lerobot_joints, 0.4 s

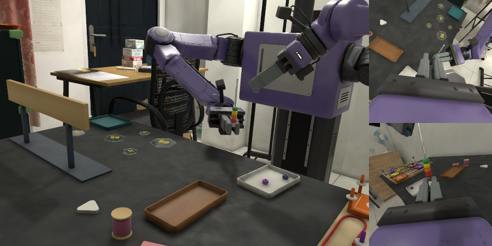R joints 100 34 50 130 -58 67 110, 458 45 86, 68 73 0, 73 -68 0, 9. L joints 136 65 59 123 111 51 -29, 470 107 207, 31 -68 -67, -90 -44 3, 13. Torso joints 585. Camera 1087 475 320, -70 -66 -29, -70 72 4
{"right_j1.pos": 100.2, "right_j2.pos": 34.1, "right_j3.pos": 50.3, "right_j4.pos": 129.6, "right_j5.pos": -58.1, "right_j6.pos": 66.9, "right_j7.pos": 109.9, "right_grip.pos": 9, "left_j1.pos": 136.1, "left_j2.pos": 65.0, "left_j3.pos": 59.0, "left_j4.pos": 123.2, "left_j5.pos": 111.3, "left_j6.pos": 50.5, "left_j7.pos": -29.0, "left_grip.pos": 14, "t1.pos": 584.6}

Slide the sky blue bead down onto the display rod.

{"right_j1.pos": 100.2, "right_j2.pos": 34.1, "right_j3.pos": 50.3, "right_j4.pos": 129.6, "right_j5.pos": -58.0, "right_j6.pos": 66.9, "right_j7.pos": 109.9, "right_grip.pos": 0, "left_j1.pos": 141.0, "left_j2.pos": 61.7, "left_j3.pos": 60.5, "left_j4.pos": 125.3, "left_j5.pos": 108.9, "left_j6.pos": 50.3, "left_j7.pos": -16.5, "left_grip.pos": 9, "t1.pos": 584.6}
